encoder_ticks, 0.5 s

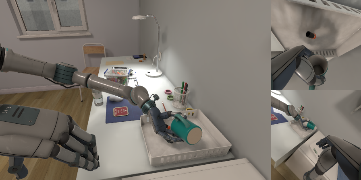R joints 142 30 49 120 79 45 -132, 489 0 929, 0 0 -100, 88 47 0, 93, tips 15 -10 122, 21 103 119, 4 105 123, -13 105 119, -28 101 98. L joints 46 44 128 58 122 38 -66, 749 273 776, 88 -41 23, -4 42 91, 64, tips 15 -7 123, 21 -86 123, 4 -85 123, -13 -80 120, -28 -81 106. Torso joints 707. Camera 648 -130 1152, -15 86 -48, 99 16 -2
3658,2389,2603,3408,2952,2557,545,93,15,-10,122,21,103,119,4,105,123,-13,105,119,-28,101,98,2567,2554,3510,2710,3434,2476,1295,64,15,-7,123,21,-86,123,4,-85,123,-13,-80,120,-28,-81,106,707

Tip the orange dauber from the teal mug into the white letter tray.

3660,2390,2604,3408,2954,2558,542,93,15,-10,122,21,103,119,4,105,123,-13,105,119,-28,101,98,2534,2533,3546,2694,3543,2450,1333,49,16,-47,112,21,-71,123,3,-69,120,-12,-77,120,-28,-81,106,706
